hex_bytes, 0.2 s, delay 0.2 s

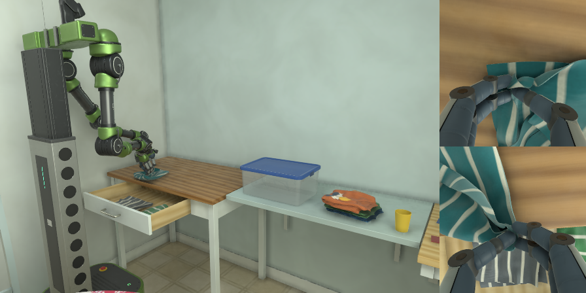R -469 548 1945, 18 95 27, 79 3 -61, 0, tips 0 -5 141, 12 7 144, -12 7 144. L -509 599 2205, 0 100 2, 81 1 -59, 0, tips 0 7 143, 12 -8 145, -12 -8 144. Base. Camera 1400, 0 20 98, 100 2 0

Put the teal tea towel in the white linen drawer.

800800800800800800FFF800800800800800800800800800800800800800800800CF98008228048007E98068007E7806800800800
